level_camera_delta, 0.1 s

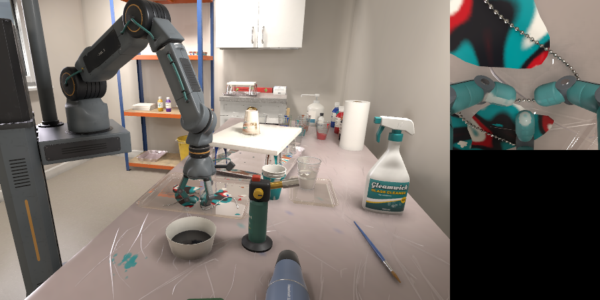R -71 400 770, 0 100 0, -44 0 -90, 20, tips 0 -18 132, 16 9 132, -16 9 132. Camera 401, 0 29 96, 100 -1 0

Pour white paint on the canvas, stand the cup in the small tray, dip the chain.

R500501500500500500492t500504500i496498500m504498500
